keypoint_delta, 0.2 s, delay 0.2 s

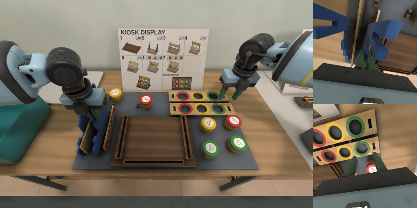R 295 409 382, 1 100 0, 100 -1 -1, 46. L -214 397 272, 0 100 0, 100 0 0, 7. Base. Head 0 50. Camera 520, 0 77 64, 100 0 0

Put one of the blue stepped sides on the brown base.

R500500500 L507433500494500500508500500 B500500500 E500500
